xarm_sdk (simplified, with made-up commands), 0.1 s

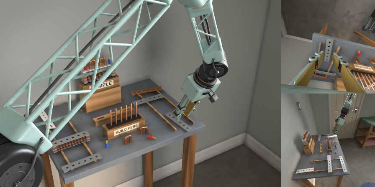R 459 -780 865, 43 6 -90, -11 99 1, 44. Base. Camera -597 18 1795, 74 -41 -53, -49 -87 -1
arm.set_servo_cartesian([459.2, -779.8, 865.1, 179.3, 26.0, -174.0])
arm.set_gripper_position(213)
base.move(0.0, 0.0, 0.0)

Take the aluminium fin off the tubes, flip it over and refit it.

arm.set_servo_cartesian([469.5, -779.0, 863.9, 179.7, 16.2, -173.9])
base.move(-0.1, 0.0, 0.0)
